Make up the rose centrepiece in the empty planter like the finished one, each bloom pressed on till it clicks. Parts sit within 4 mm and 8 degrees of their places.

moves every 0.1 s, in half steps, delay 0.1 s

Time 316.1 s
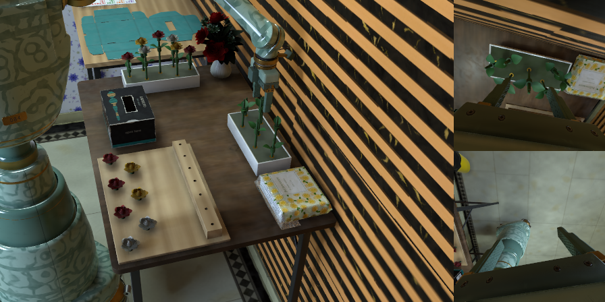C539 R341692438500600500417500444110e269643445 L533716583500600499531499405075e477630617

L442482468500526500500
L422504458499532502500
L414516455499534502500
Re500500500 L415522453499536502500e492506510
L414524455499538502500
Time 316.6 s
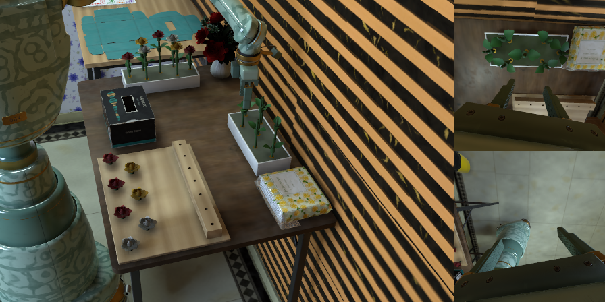C539 R341692438500600500417500444110e269643445 L520711576500600499513499401058e472627624

L415526453500538500500
L414528455502536501500
L414528455499536502500
L416528456499536502500
L416530456499536502500
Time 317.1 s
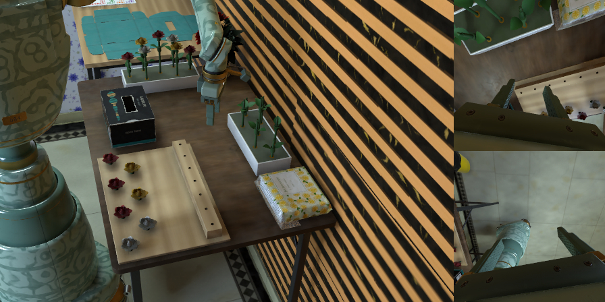C539 R341692438500600500417500444110e270643445 L497718563500600500478500402058e474629622

L416530456499536502500
L416530456500536500500
L416530456500538500500
L418532457500538500500
L418532457500536500500e525526428
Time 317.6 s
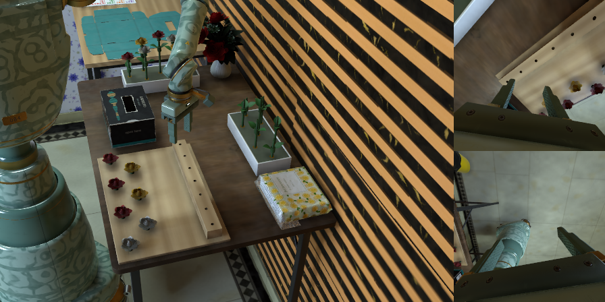C539 R341692438500600500417500444110e269643445 L475726551500600500447500415058e480634611

L418532457499536502500
L419532455499536502500
L417532459500536500500
L418532457498536499500
L418532457497536501500
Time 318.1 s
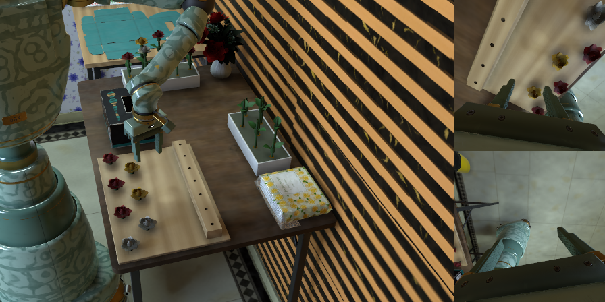C539 R341692438500600500417500444110e269643445 L450736537500600501419500441058e484643589

L422532458499536502500e486542407
L434528465500530500500
L452520474500522500500
L473510488500512500500
hold
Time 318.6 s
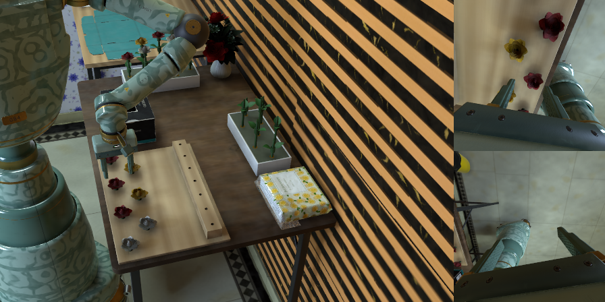C539 R341692437500600500417500444110e270642445 L432744527500600500406500467058e481654567

hold
hold
L501514498
L501530496
L501536498
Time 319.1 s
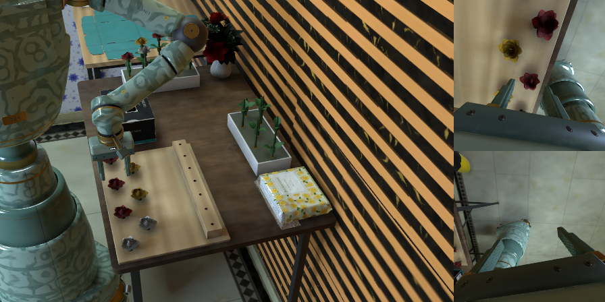C539 R341692438500600500417500444110e269642445 L431745526500600500405500469058e480655566

L500536500
L500526500
L500516500
L500508500
L499504502
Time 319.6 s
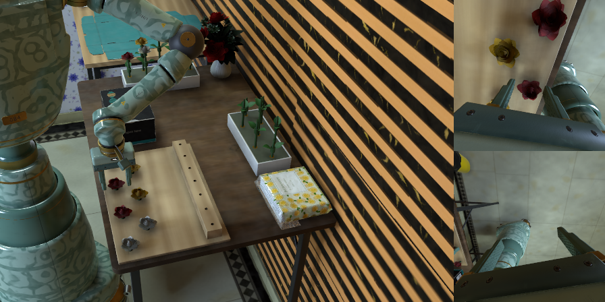C539 R341692438500600500417500444110e269642445 L431753526500600500405500469058e478660565

hold
hold
L500500500499500502460
L500500500499500502460
L500500500500500500460
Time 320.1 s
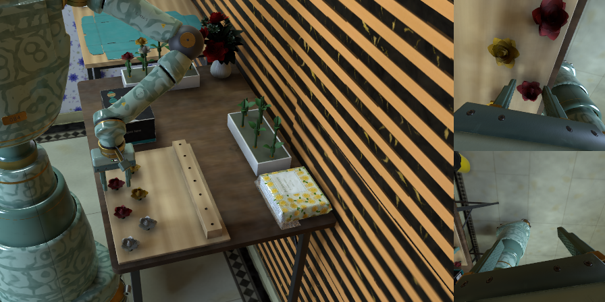C539 R341692438500600500417500444110e269642445 L431754526500600500405500469053e478660565

L500500500501500498490
L500500500500500500490
L502500501500500500490
L500500500500500500490
L500500500500500500490
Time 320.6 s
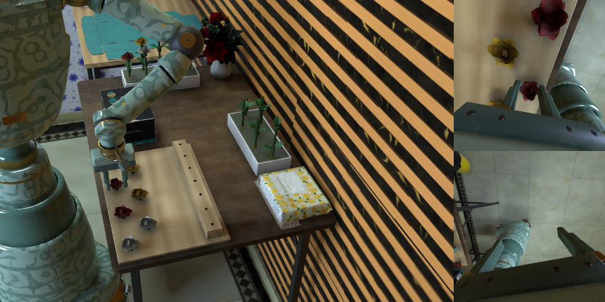C539 R341692438500600500417500444110e269642445 L431754526499600500405499469036e478660565

L500500500500500500490
L499500502500500500490
L499500502498500499490
L499500502500500500490
L500500500500500500490
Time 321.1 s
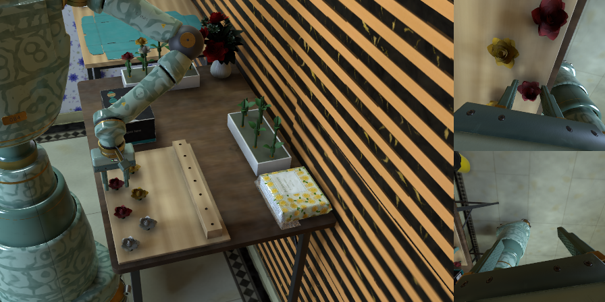C539 R341692437500600500417500444110e269642445 L431754526500600500405499469045e478660565

L500500500500500500490
L500500500500500500490
hold
L500488500
L500470500
L518456504
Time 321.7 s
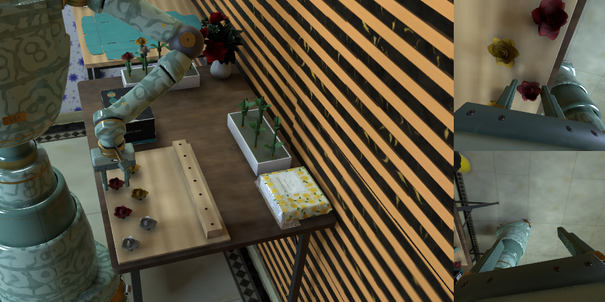C539 R341692438500600500417500444110e269642445 L431753526499600500405499469048e478660565

L549450512
L576450520500498500500
L590452523e525438569
L595456525e518440571
L596458523
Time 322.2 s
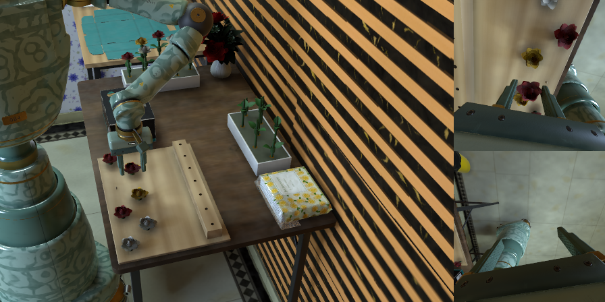C539 R341692438500600500417500444110e269643445 L445741530500600500405499468048e484647578

L598460524
L600462524
L599464526
L600466524500498500500
L600466524
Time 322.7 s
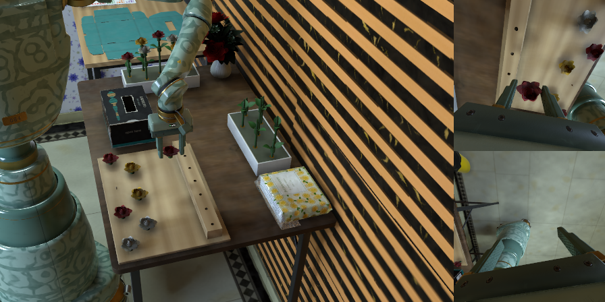C539 R341692438500600500417500444110e269643445 L472730536499600500405499468048e484636597

L602466525
L602468525
L602470525
L602472525
L604472526
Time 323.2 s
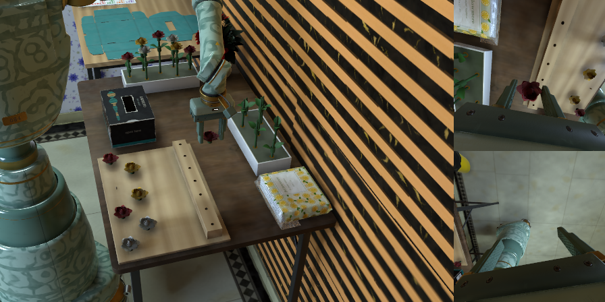C539 R341692438500600500417500444110e269643445 L499721543499600500406499467048e482632605

L604474526499500497500
L604478526e508494479
L604482526
L604484526
L592492523501498498500
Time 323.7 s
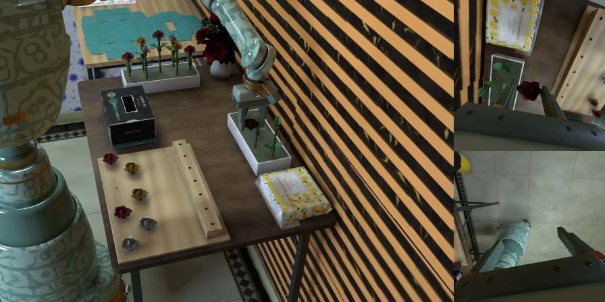C539 R341692438500600500417500444110e269643445 L527715551499600499406499467048e483631601

L574498519
L549502512
hold
L504500501
hold
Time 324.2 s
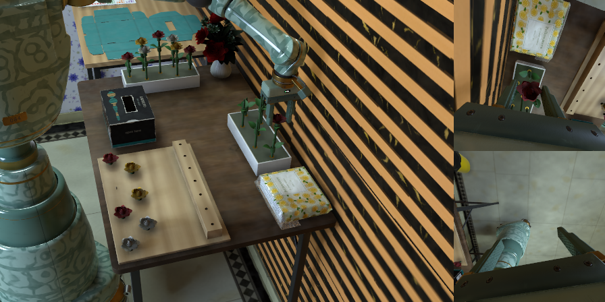C539 R341692437500600500417500444110e269643445 L543714555499600499406499466048e486634591

hold
L495526502
L491550507
L493554506501502498500
L499546504
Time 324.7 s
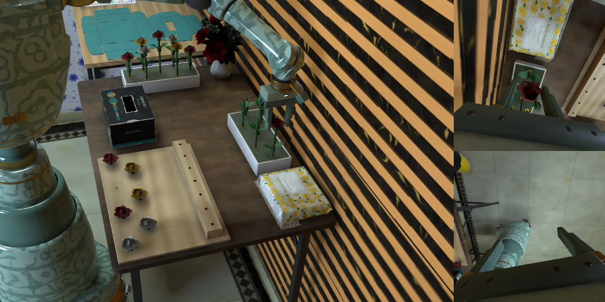C539 R341692438500600500417500444110e269643445 L542719555499600500406499466048e485636590

L500534500
L500520500
L500508500
hold
hold
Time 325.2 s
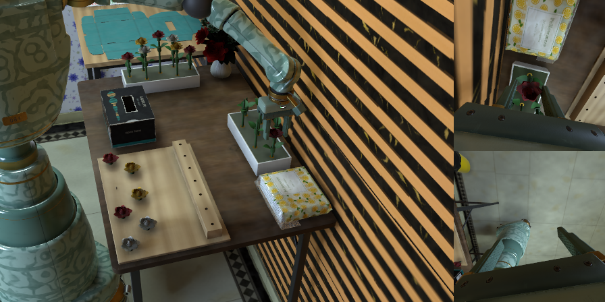C539 R341692438500600500417500444110e269643445 L542728556500600500406500467048e485640587

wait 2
L499500502
L499504502
L499510502
L498514499
L498514499
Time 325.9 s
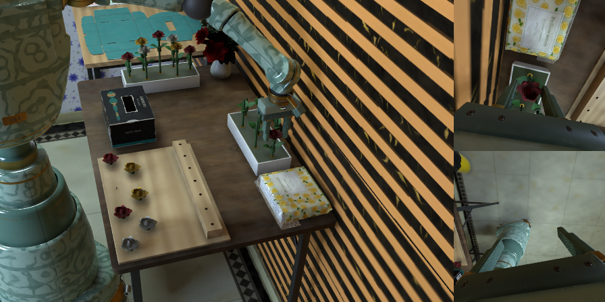C539 R341692438500600500417500444110e269643445 L542729556500600500406500467048e485641587

L500518500
hold
hold
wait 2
L499512502
L499506502502500501500
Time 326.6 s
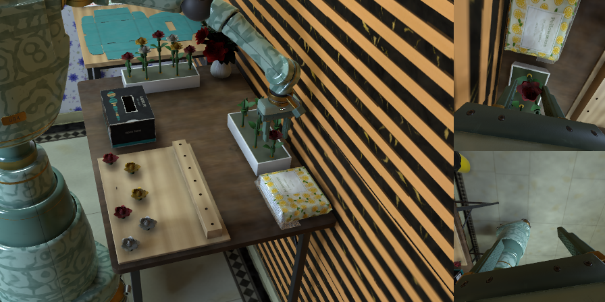C539 R341692438500600500417500444110e270643445 L542729556500600499406500467048e485642586

hold
L499506502500500500510
hold
hold
hold
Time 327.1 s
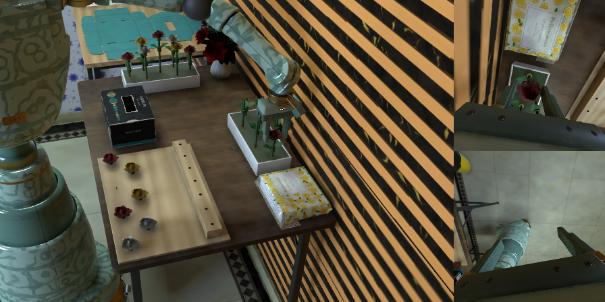C539 R341692438500600500417500444110e270643445 L542729556500600500406500467048e485642587

hold
hold
hold
hold
hold
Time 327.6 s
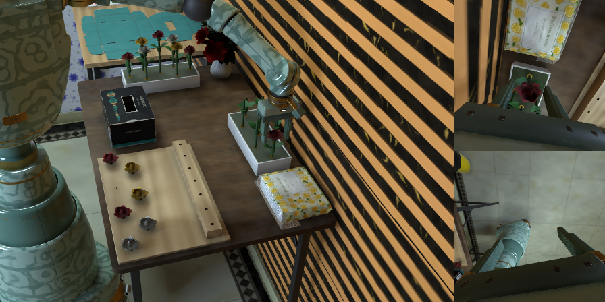C539 R341692438500600500417500444110e269643445 L542730556500600500406500467058e485642586

hold
L500488500
L500474500
L499460502
L494454500e503468520
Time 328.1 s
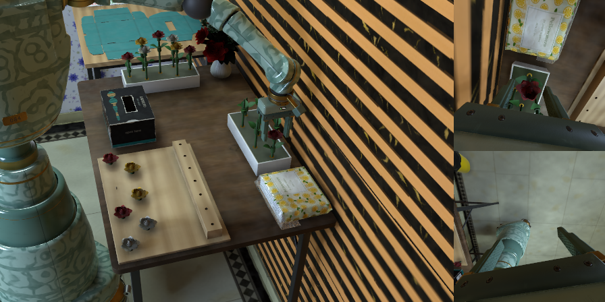C539 R341692438500600500417500444110e269643445 L542727556500600500406500467058e485640588

L473456486
L447466470
L424482459
L407496451
L402508447501500503500
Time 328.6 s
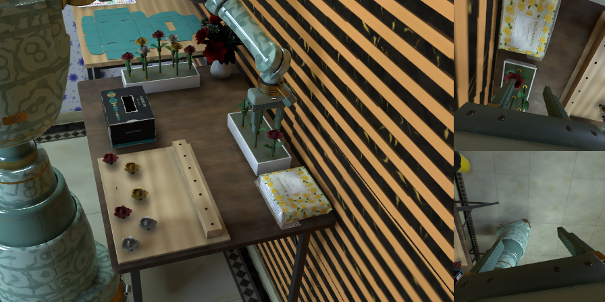C539 R341692438500600500417500444110e269643445 L532718550501600500406501467058e485633596

L404516447
L404520447
L404522449
L404524449e506500472
L404524447
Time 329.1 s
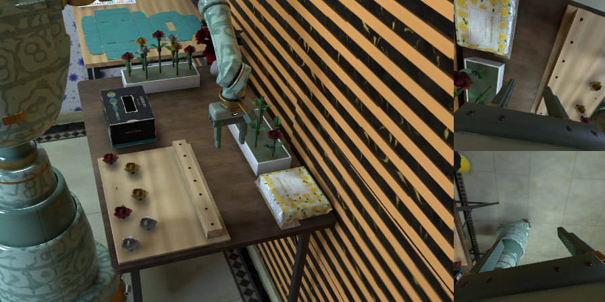C539 R341692438500600500417500444110e270643445 L507722536500600501406501467058e485633596

L406524448
L406528450
L406528450500502500500
L406530450
L408530449
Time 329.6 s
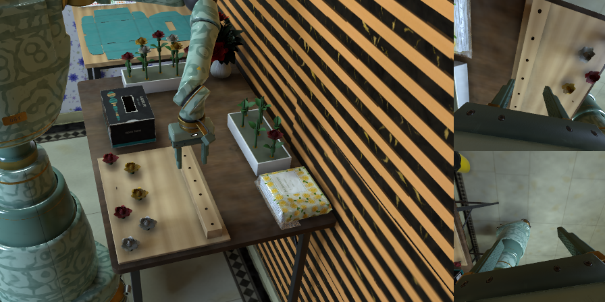C539 R341692438500600500417500444110e270643445 L481729522500600500405501467058e486636583

L407532451
L407532451e485526420
L409532451e480526416
L410532449
L413534453
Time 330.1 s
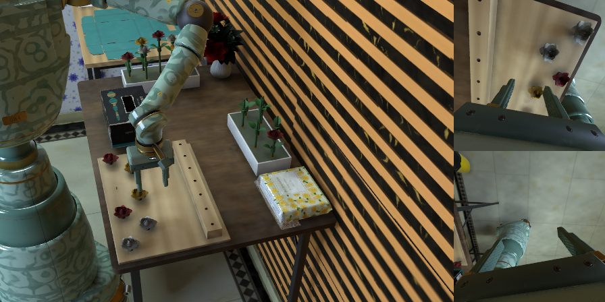C539 R341692438500600500417500444110e270643445 L456738508500600500405501468058e483643562

L427528460
L447520472
L471510485
hold
hold
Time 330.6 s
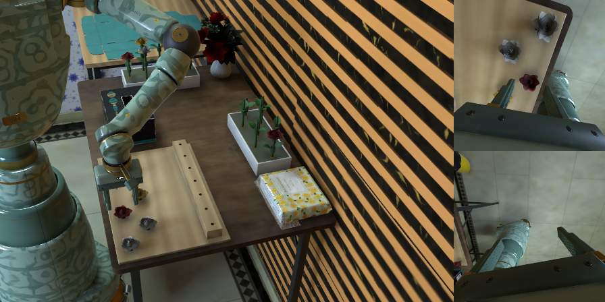C539 R341692437500600500417500444110e270643445 L440745498500600500405500468058e476651547

hold
hold
L499514502500502500500
L499528502
L499534502
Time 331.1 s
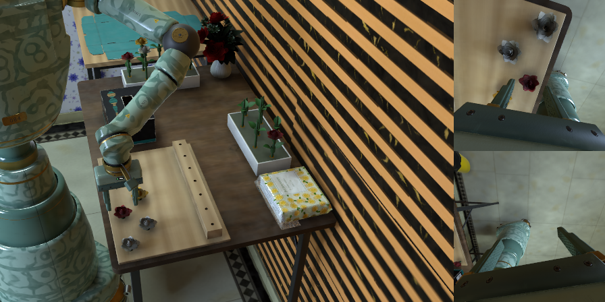C539 R341692438500600500417500444110e269643445 L440746498500600500405500468058e476651547

L500532500
L501526503
L501516503
L500508500
L498504499
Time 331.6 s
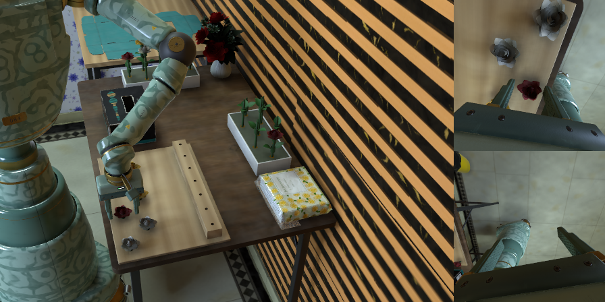C539 R341692437500600500417500444110e269643445 L440753499500600500405500468058e474656547

hold
hold
L502498501500500500460
L502498501500500500460
L500500500500500500460
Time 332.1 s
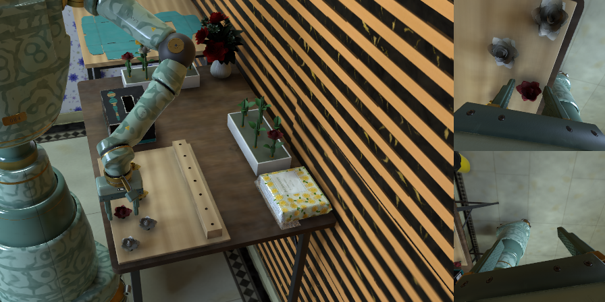C539 R341692438500600500417500444110e269643445 L440754498500600500405500468049e474657546

L500500500500500500490
L500500500500500500490
L500500500500500500490
L499498502500502500490
L499498502500500500490
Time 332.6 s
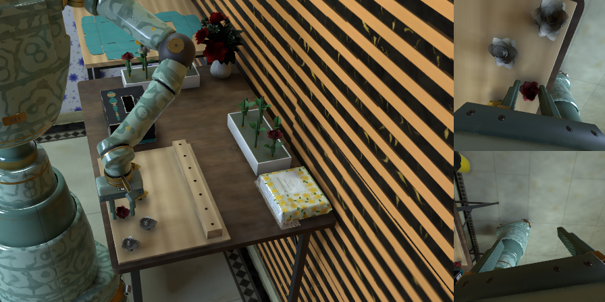C539 R341692438500600500417500444110e269643445 L440754498500600500405500468038e474657546

L500500500500500500490
L500500500500500500490
L500500500500500500490
L500500500500500500490
L500498500500500500490
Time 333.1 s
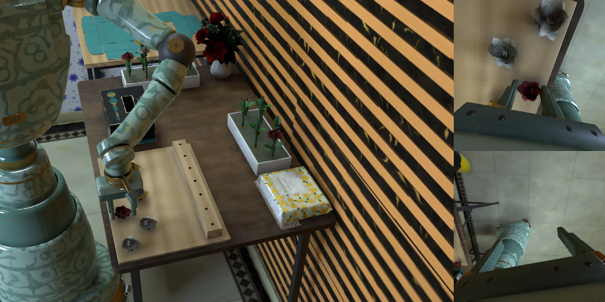C539 R341692438500600500417500444110e269643445 L440754498500600500405500469045e474657546

L499498502500500500490
L499500502500500500490
hold
hold
L500480500
L503460503
